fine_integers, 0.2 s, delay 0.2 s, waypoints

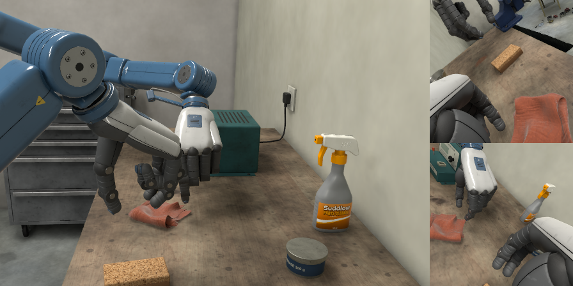R 651 -196 160, -9 11 -99, 81 58 -1, 49, tips 22 31 176, 34 101 178, 9 101 178, -14 57 93, -30 55 85. L 726 74 59, 0 -2 -100, -5 100 -2, 26, tips 21 -33 176, 21 -99 178, 9 -62 105, -14 -57 94, -31 -56 85. Camera 762 -856 469, 3 95 -30, 100 -2 4
65097,-19619,15979,-13763,-26759,-815,4906,2162,3089,17642,3395,10131,17809,873,10120,17809,-1375,5691,9343,-3037,5528,8485,72624,7445,5904,754,-31373,311,2618,2142,-3330,17636,2147,-9947,17768,914,-6209,10546,-1396,-5684,9390,-3056,-5584,8468

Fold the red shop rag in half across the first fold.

65773,-15548,15421,-16379,-25639,-733,2452,2172,4506,17644,3398,8920,17817,872,9009,17815,-1381,5685,9345,-3009,5531,8489,70244,12065,10690,5114,-30994,283,2643,2159,-3305,17639,2123,-9966,17764,904,-6190,10466,-1401,-5673,9383,-3056,-5596,8402
